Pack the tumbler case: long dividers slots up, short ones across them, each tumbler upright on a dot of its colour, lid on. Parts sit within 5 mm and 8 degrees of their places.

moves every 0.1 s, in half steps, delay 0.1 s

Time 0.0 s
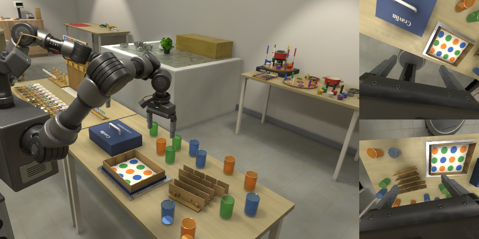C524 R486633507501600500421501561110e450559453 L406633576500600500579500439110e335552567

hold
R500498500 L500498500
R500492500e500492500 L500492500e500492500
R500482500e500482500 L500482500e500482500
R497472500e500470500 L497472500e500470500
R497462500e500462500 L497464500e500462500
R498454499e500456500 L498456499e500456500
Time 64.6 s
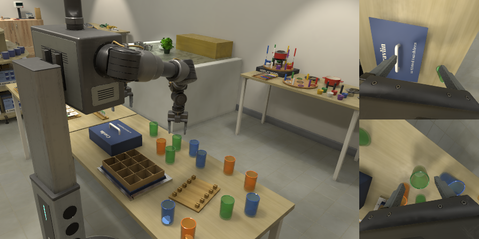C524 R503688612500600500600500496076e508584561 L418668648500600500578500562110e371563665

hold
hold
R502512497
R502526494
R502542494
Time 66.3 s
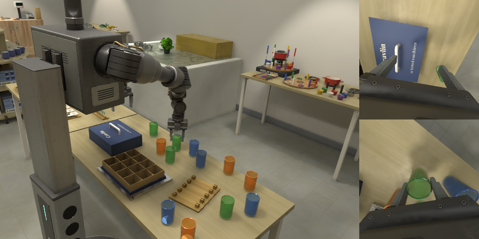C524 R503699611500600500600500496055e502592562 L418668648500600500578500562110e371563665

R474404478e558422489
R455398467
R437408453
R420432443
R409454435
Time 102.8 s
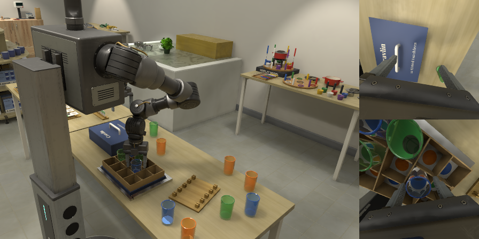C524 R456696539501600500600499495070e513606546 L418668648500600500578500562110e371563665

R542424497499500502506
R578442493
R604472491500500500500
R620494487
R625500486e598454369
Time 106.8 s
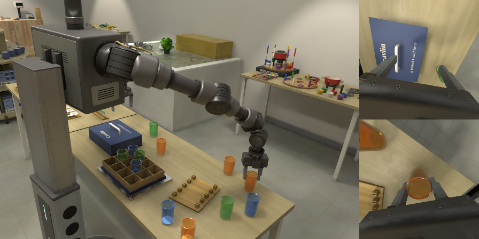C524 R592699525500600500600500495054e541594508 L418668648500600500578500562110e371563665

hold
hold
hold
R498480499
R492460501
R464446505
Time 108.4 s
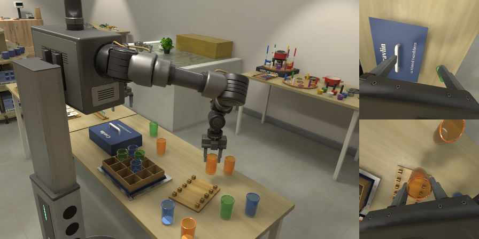C524 R542682534500600501600500495054e549577484 L418668648500600500578500562110e371563665

R377480521e497504550
R376480522
R377480521
R376480520
R377480518e475510606
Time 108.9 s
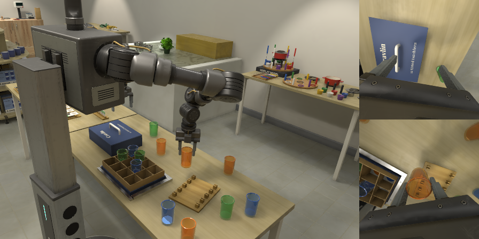C524 R513677539500600501600500495054e548578496 L418668648500600500578500562110e371563665

R378480519e466506622
R378480519497500500500
R377482521e441508643
R377482521e422494654
R377484521e402484659
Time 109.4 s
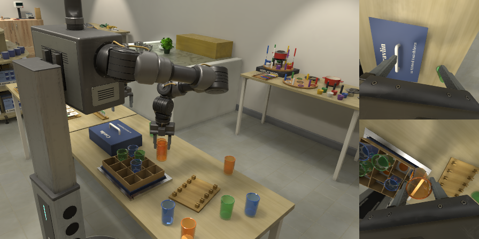C524 R483673544500600500600500496054e539581526 L418668648500600500578500562110e371563665

R376488520500500500500e385488651
R376492520e368484641
R378498519e362488622
R398520516
R419544512
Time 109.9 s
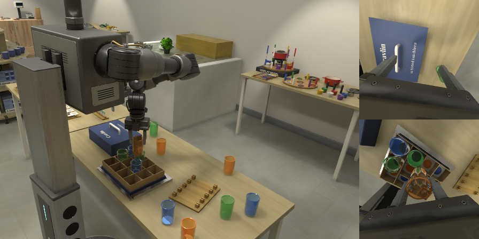C524 R453671549500600501600500496054e510578561 L418668648500600500578500562110e371563665

R452556507
R483548502
R500530500
R501512498
R500502500
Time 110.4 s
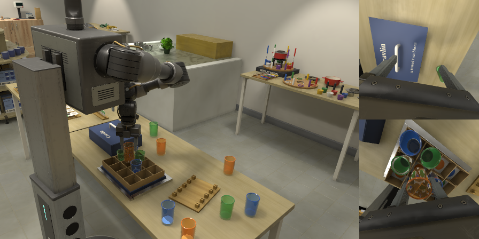C524 R445681551500600500600500495054e499588565 L418668648500600500578500562110e371563665

hold
hold
R501514498
R501534498
R500558500
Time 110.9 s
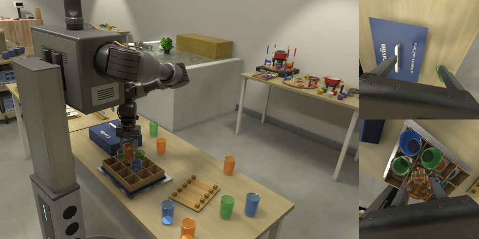C524 R445683551500600500600500496054e500589564 L418668648500600500578500562110e371563665

R497568500
R498562499e504558468
R500546500500500500500e508552466
R500528500e508536473
R501516498500500500516
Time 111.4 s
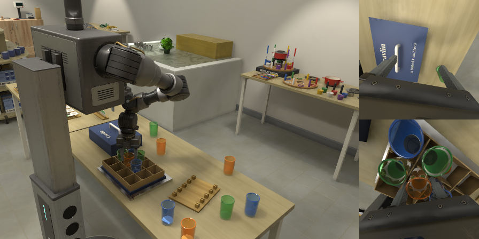C524 R445697551500600500600500496054e501602558 L418668648500600500578500562110e371563665

hold
hold
hold
hold
hold
R500480500
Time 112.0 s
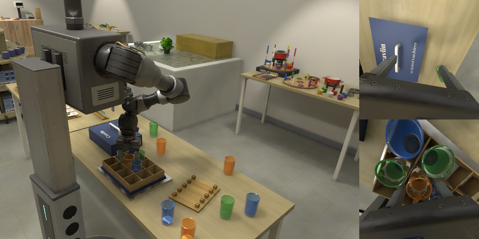C524 R445698551500600500600500496070e501604556 L418668648500600500578500562110e371563665

R502458501
R506428502
R520414500500500500506
R555430503
R592460504
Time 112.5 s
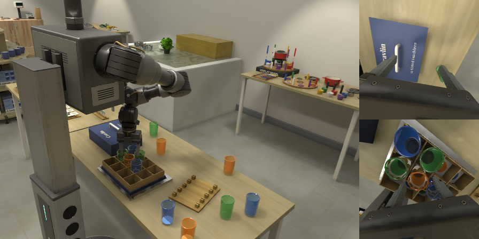C524 R446687551500600500600500496070e503596560 L418668648500600500578500562110e371563665

R615486506
R621496505
R620500507
R618500509e583462412
R616500509
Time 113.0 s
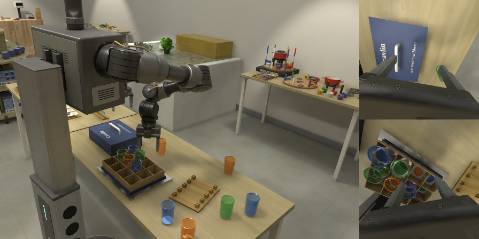C524 R472681552500600500600500496076e526585544 L418668648500600500578500562110e371563665

R617500510
R617502507
R617502507
R620502507
R620500510
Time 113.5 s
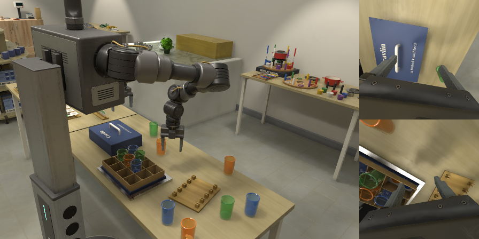C524 R500682554500600500600500496076e541578524 L418668648500600500578500562110e371563665

R616500509
R617500507e516480462
R617500507e511480476
R618500509
R618502509
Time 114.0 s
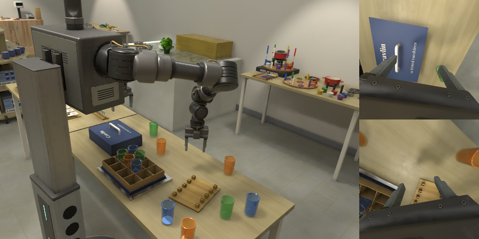C524 R529682556500600500600500496076e546573513 L418668648500600500578500562110e371563665

R618500509501500498500
R617500507
R614502508
R610508507
R597514507
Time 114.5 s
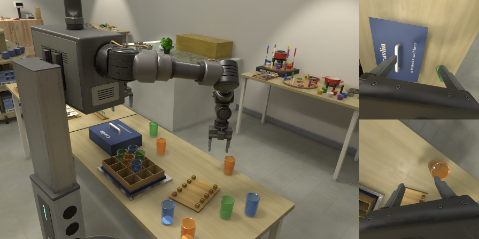C524 R558682558500600500600500496076e546572513 L418668648500600500578500562110e371563665

R566522505e482538527
R533526502
R510522500
R504514501
hold
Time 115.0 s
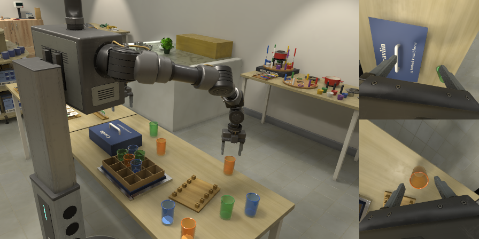C524 R572687559500600500600500496076e542580519 L418668648500600500578500562110e371563665

hold
hold
R498512496
R496526492
R496542492
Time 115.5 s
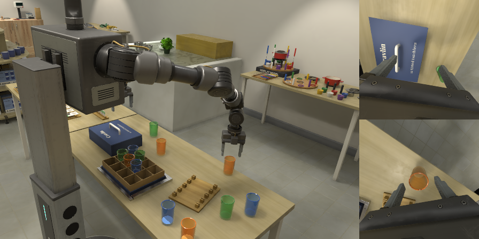C524 R572689558500600500600500495076e542581520 L418668648500600500578500562110e371563665

R498548496
R498544499
R500532500500500500469
R500516500
hold
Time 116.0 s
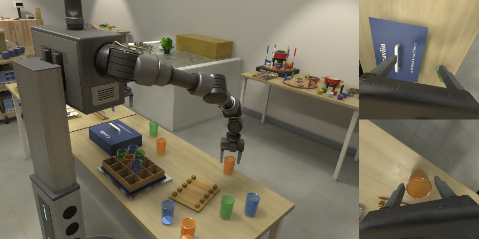C524 R572699558500600500600500496071e538589522 L418668648500600500578500562110e371563665

hold
R500500500
hold
hold
hold
hold
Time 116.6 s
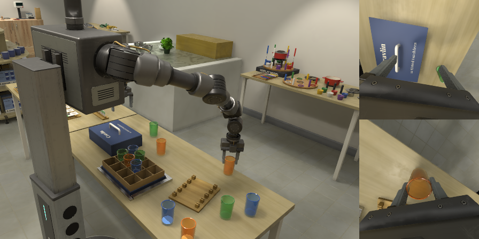C524 R572699558500600500600500495054e538590523 L418668648500600500578500562110e371563665

R498480499
R491458498
R461442496
R423442493502500501500
R394450491
R383460490
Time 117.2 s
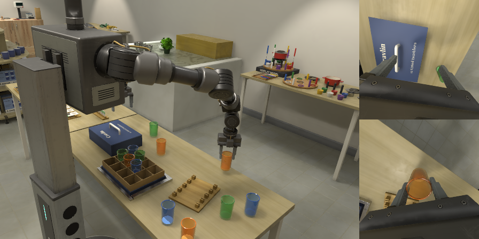C524 R565690557500600500600500495054e544580515 L418668648500600500578500562110e371563665

R377470491
R377474491
R377474491
R377476488
R376478490e494498525
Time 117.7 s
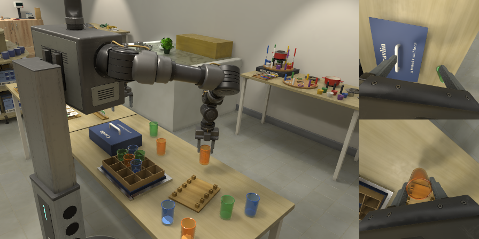C524 R536682555501600501600500496054e547575507 L418668648500600500578500562110e371563665

R374480488e488498543
R376482490e483504552
R376484490e476516559
R374486491
R376486490497500500500
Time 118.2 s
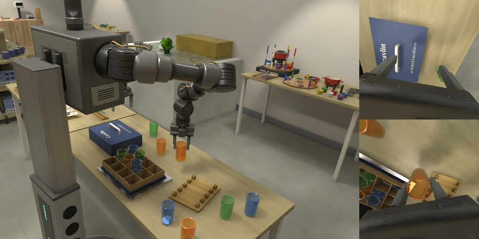C524 R506678553500600501600500496054e544576517 L418668648500600500578500562110e371563665

R376488490
R376490490
R383502490
R399514492
R435530494
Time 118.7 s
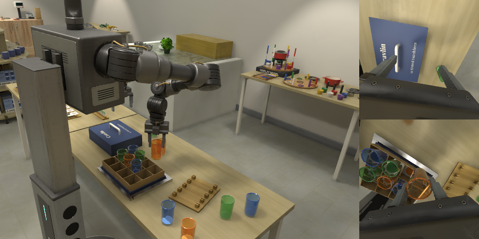C524 R476675550500600500600500496054e531583539 L418668648500600500578500562110e371563665

R471536496
R494528498
hold
hold
hold
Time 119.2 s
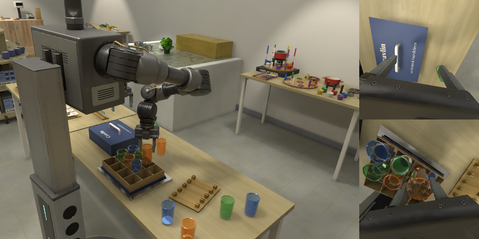C524 R468682550500600500600500496054e524590544 L418668648500600500578500562110e371563665

hold
hold
R501516498e498506499
R501534498
R500558500
